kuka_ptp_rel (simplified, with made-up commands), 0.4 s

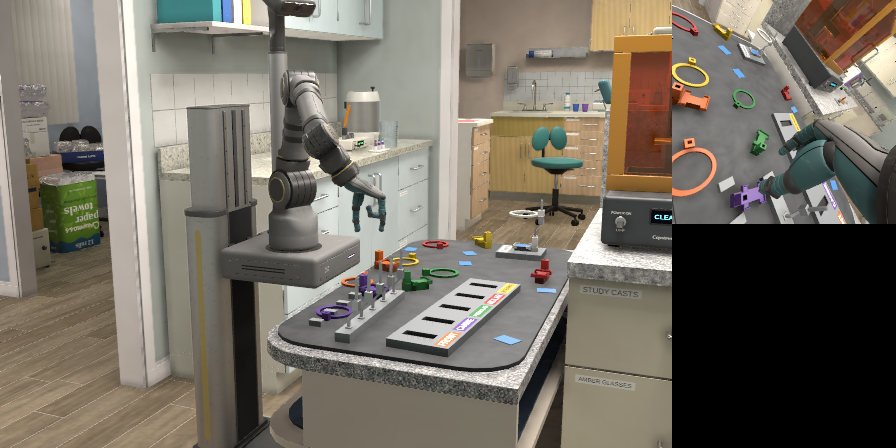R joints 23 6 -30 111 44 64 -100, 366 -219 159, -1 0 -100, 89 45 -1, 25, tips 13 13 107, 13 65 107, 5 37 59. Torso joints 476. Base. Camera 970 -1709 481, -41 89 -19, 91 42 -1

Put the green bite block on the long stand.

PTP_REL {A1 -2.71, A2 13.34, A3 6.82, A4 -5.78, A5 7.36, A6 -3.17, A7 -7.98}
GRIP(50.5)
SET_thumb({thumb_x 0.1, thumb_y -17.3, thumb_z -1.5})
SET_index({index_x 0.2, index_y 17.4, index_z -1.5})
SET_middle({middle_x 0.0, middle_y 0.0, middle_z 4.7})
